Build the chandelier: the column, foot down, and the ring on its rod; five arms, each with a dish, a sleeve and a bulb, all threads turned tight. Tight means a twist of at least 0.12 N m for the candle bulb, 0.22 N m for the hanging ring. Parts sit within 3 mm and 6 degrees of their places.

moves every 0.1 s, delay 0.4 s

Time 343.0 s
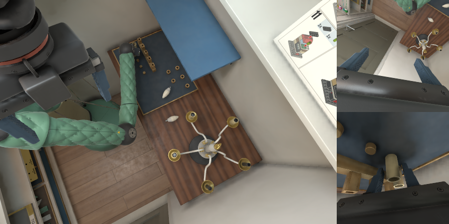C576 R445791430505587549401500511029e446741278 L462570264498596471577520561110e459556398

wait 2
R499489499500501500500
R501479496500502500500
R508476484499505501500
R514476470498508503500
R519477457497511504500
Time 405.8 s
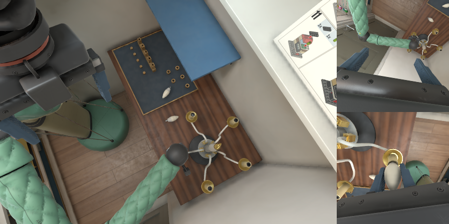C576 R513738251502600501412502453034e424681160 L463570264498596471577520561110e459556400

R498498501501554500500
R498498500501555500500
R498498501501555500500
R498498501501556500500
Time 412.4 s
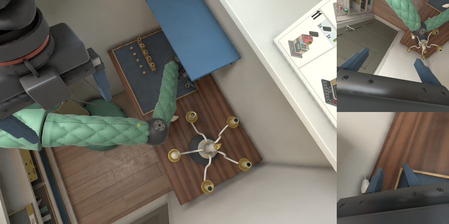C576 R555779373579552467448529420046e484692286 L462570264498596471577520561110e458556398

R506505521
R501502509
R499501501
hold
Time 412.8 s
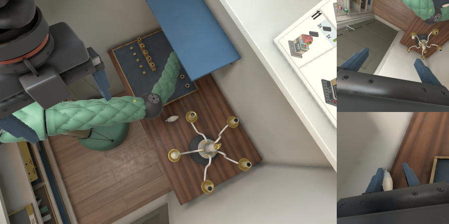C576 R567782393582547466449530419046e476696311 L462570264498596471577520561110e458556398

R498499498
R499500499
R504507503
R509515506
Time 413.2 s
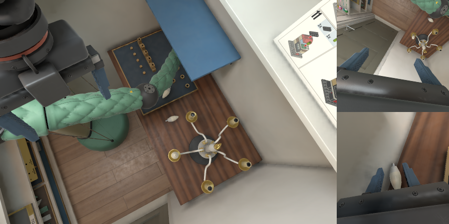C576 R568783397581547466449530420046e474697315 L462570265498596471577520561110e458556398

R507517504
R502517501
R499514499
R498511498
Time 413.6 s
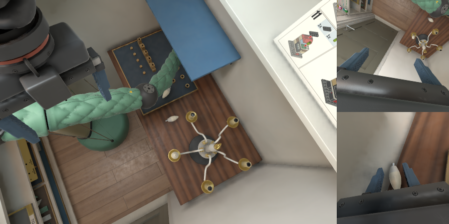C576 R571787399581547466449531420046e471699321 L462570264498596471577520561110e458556398

R497506498
hold
hold
R498497498499500500484
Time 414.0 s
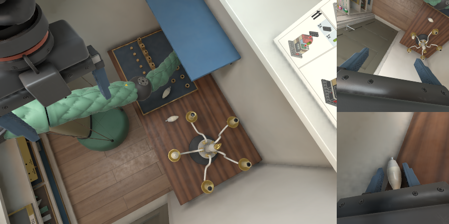C576 R572794399581547466448530420046e464703328 L462570265498596471577520561110e458556398

hold
hold
hold
hold
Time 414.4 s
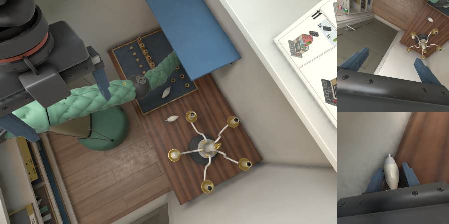C576 R572795399581547465449530420041e463704329 L462570264498596471577520561110e458556398

hold
R498488498e499494504
R496480496e510489491
R489478488e518490472
R478479478e523493458
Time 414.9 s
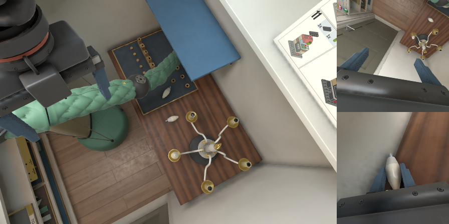C576 R572796399581547465448530420034e463704329 L462570265498596471577520561110e458556398

R470480469e524492448
R464481465e520493448
R462481462501500500500e517493448
R461481461501500502500
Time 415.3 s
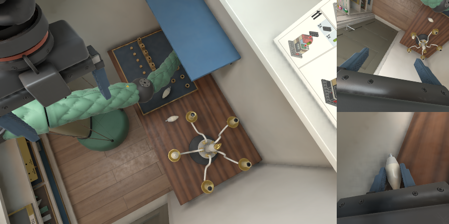C576 R568788396581547466449530419034e474698314 L462570265498596471577520561110e459556398

R461482459502501506500
R461483459503501511500
R462483459504501515500e506490443
R462483458504500518500
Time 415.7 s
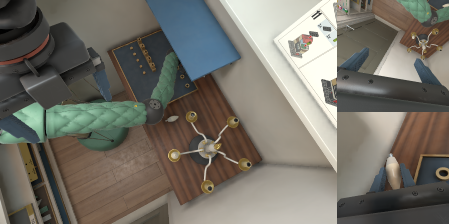C576 R550779378581549467449530420034e483693287 L462570264498596471577520561110e458555398

R463482458503498520500
R463482457503497522500
R465479457504497524500
R468477456505496525500e491483439
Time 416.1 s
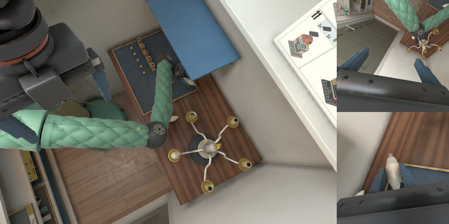C576 R534772360569566470443524421034e486688261 L462570264498596471577520561110e459556398

R472475457506495525500e489479440
R475473458506494526500
R480469457507493528500
R487466459508493528500
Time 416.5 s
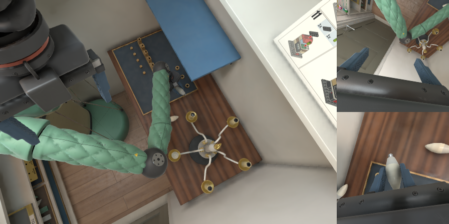C576 R520765343547585477442511419034e483682232 L462570264498596471577520561110e459556398

R496462463509493527500
R504462470510493525500
R514461477511494525500
R523461483511494524500
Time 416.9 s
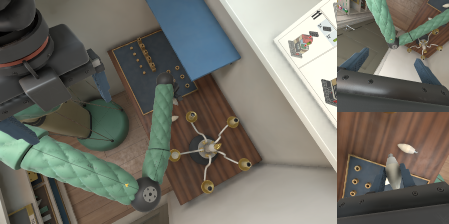C576 R510751322507599491450496413034e476672207 L462570264498596471577520561110e459556399

R531463489511494523500
R536468495511495522500
R537478497509497519500e516503528
R535488495507499515500e516504530
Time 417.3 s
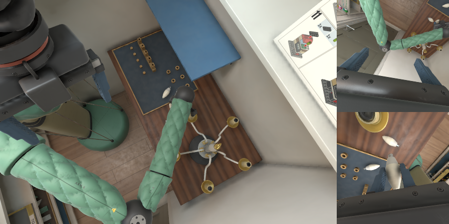C576 R516735311470595506461494408034e472666198 L462570264498596471577520561110e459556400

R526497493504500510500
R513505491501500504500
R504506493
hold
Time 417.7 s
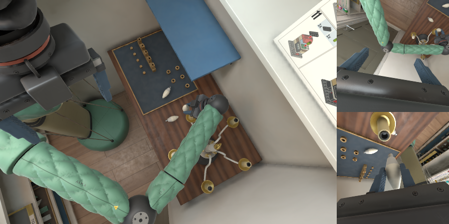C576 R533725308443580517467497406034e477666207 L463570264498596471577520561110e459556399

R499498501
hold
R499499502500500500500
hold
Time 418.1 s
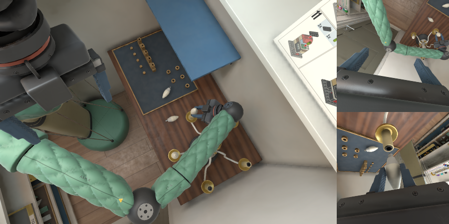C576 R537727305440578518467497406034e478668208 L462570264498596471577520561110e458555399

R499499501
R499499501
hold
hold
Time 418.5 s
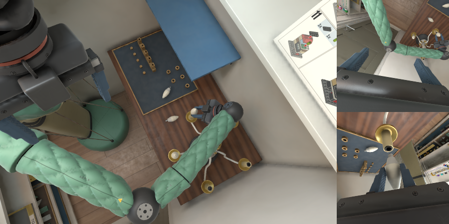C576 R537727305440578518467497406034e478668209 L463570264498596471577520561110e459556399

hold
hold
R499504501
R500509500499500501500
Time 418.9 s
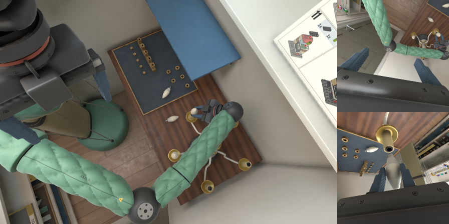C576 R537727305440578518467497406034e478668209 L463570264498596471577520561110e459555399

R500511500
R499509501
R499505500
hold
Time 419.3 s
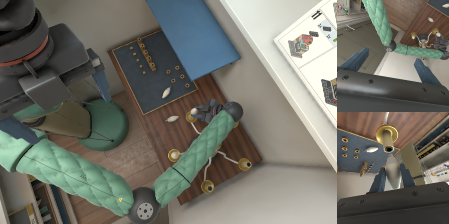C576 R537729305440578518467497406034e478669210 L462570264498596471577520561110e459555399

R498500500
hold
hold
R499500501500500500512
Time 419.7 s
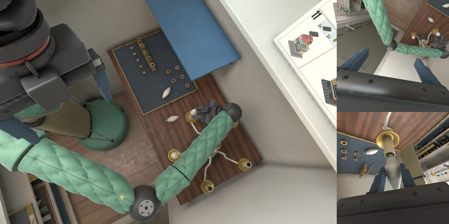C576 R538732305439577518467496406034e478670211 L463570264498596471577520561110e459555399

hold
R498500500
hold
R498498501499500498500
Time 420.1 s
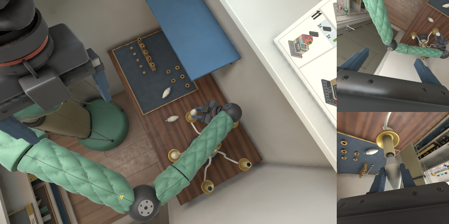C576 R538732305439577518467496406034e478670211 L462570264498596471577520561110e459555399

R497498501497500491500
R497500501495499483500e499490492
R497501501494498477500
R498501501493495474500
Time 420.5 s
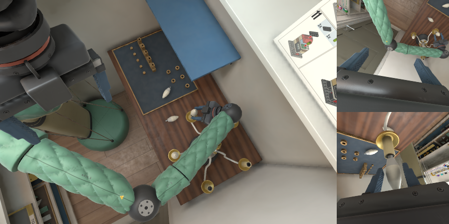C576 R538733305441579517467496406046e478670210 L463570264498596471577520561110e459555399

R499502501495483474500
R500503501497468476500e501491498
R500503501500458479500
R500502501502454484500e497494493
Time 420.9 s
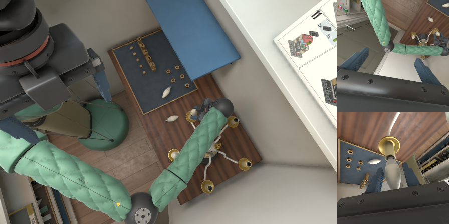C576 R537734305467594508470498405046e476665203 L462570264498596471577520561110e458556399

R500500501502452491500
R499498501501454497500
R498499501500464500500
R499498501500474501483
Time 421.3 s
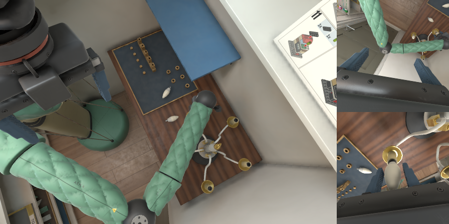C576 R537736305498600498528499404046e474661199 L463570264498596471577520561110e459556399

R499498501500487501500e504497505
R498498501500496500500
hold
hold
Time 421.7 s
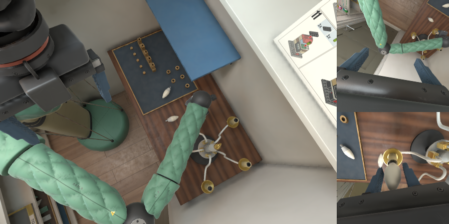C576 R538736305501600499575499434038e474659199 L462570264498596471577520561110e459556399

hold
hold
hold
hold
hold
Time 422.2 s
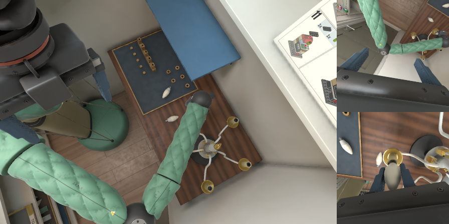C576 R538736305501600499577499437034e474657198 L462570264498596471577520561110e458556399

R499497501500523500500
R498497501500546499500
R498498501500554499500
R499498501500554499500e501509505
R499499501500555499500
R499498501500555499500
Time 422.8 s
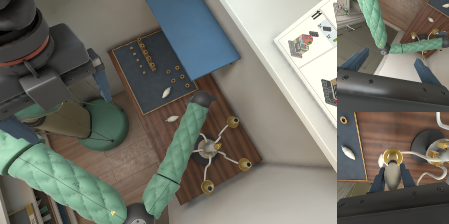C576 R537736305501600499542498409034e474659198 L463570264498596471577520561110e459556399

R498498501500555499500
R498498501500554499500e500510504
R499498501500554499500
R499498501500555499500
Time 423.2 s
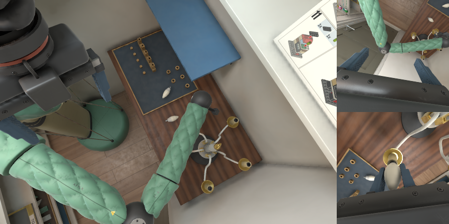C576 R538736305501600499471499404034e473663198 L462570264498596471577520561110e459556399

R498499501500554499500e500511505
R498498501500555499500
R499498501501555499500
R499499501501555499500e499512505
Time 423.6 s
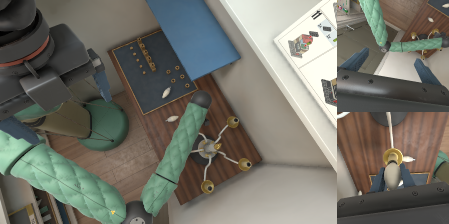C576 R538736305501600499410500457034e472667198 L463570264498596471577520561110e459556399

R498498501500554500500
R498498501500554500500
R499499501500554499500
R499498501501555499500e499512505
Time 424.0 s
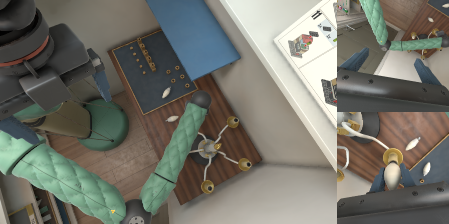C576 R538736305501600499408502539034e471672199 L462570264498596471577520561110e458556399

R498498501501554499500
R498498501500554499500
R498499501500554499500e499514508
R499498501500553499500
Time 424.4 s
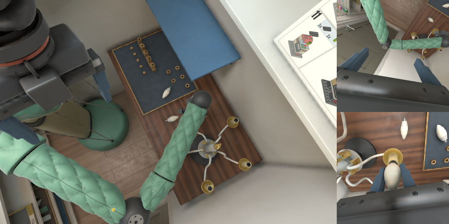C576 R538736305501600499477501597034e469677199 L463570264498596471577520561110e459556399

R499498501500555499500
R498499502500555499500e498515508
R498499502500555499500
R498498501501554499500
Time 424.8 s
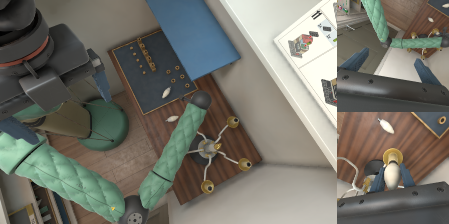C576 R538736305501600499556501583034e468682200 L462570264498596471577520561110e459556399

R498498501501554499500e497516508
R498498501500545499500
R498498501500529500512
R499499502500516500500
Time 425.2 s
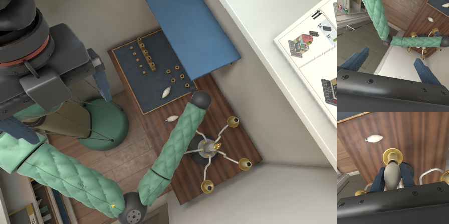C576 R538736305501600499599499514034e465689202 L463570264498596471577520561110e459556399

hold
R499498501500501500500
hold
hold
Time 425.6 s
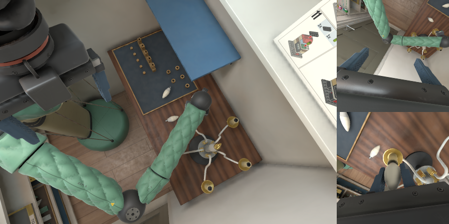C576 R537737305501600499597499475046e464693203 L462570264498596471577520561110e459556399

R499498501500477500500e505492501
R499498501499454500500
R499498501499447500500
R498498501500447501500e507486499
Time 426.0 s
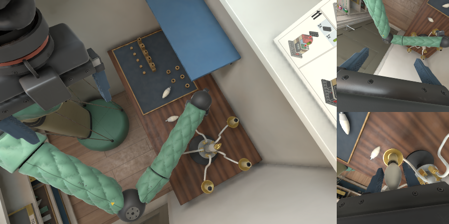C576 R538736305501600499597499475046e464693204 L462570264498596471577520561110e459556399

R498498501500446501500
R499498500499447501500
R498499501499447501500e507488502
R499498501500445501500
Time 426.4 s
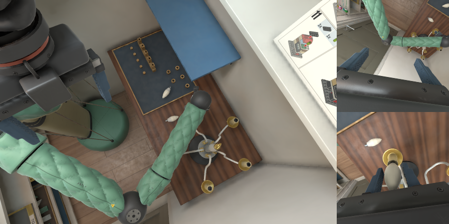C576 R538736305501600499582500557046e466686201 L463570264498596471577520561110e459556399

R499498501500446501500
R499498501500447501500e506489502
R498498501499446501500
R499497501499446500500
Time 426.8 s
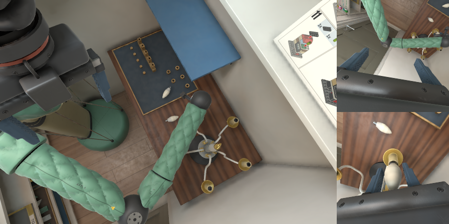C576 R537737305501600499524501597046e468680200 L462570264498596471577520561110e459556399

R499498501500447501500e505491503
R499498501500446501500
R498499501499447501500
R498499501499446501500e506491504
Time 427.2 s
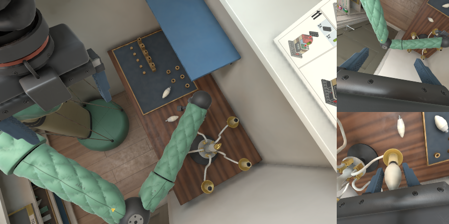C576 R538736305501600499437502578046e470675199 L462570264498596471577520561110e458556399

R499497501500446500500
R499498500500446500500
R499498501499446501500e505492504
R498498502499447501500
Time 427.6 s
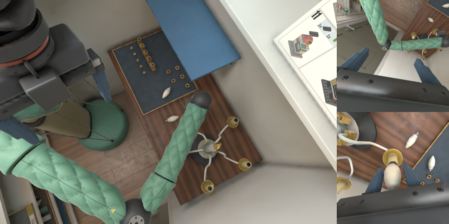C576 R537737305500600498402501517046e471670199 L462570264498596471577520561110e459556399

R499498502500447501500
R498499501500448501500e504495504
R499498501500460500500
R499498501500475500500
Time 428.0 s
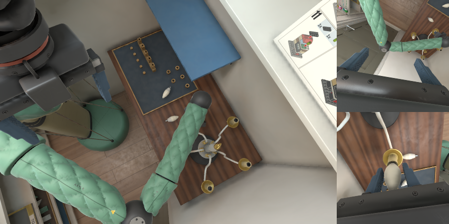C576 R538736305501600498420500440046e472666199 L462570264498596471577520561110e459556399

R498498501500489500500
hold
hold
R499498501499500500483
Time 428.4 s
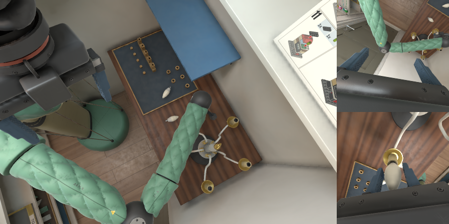C576 R538736305501600499468499405046e473663198 L463570264498596471577520561110e459556399

hold
R499499501500500500500
hold
hold
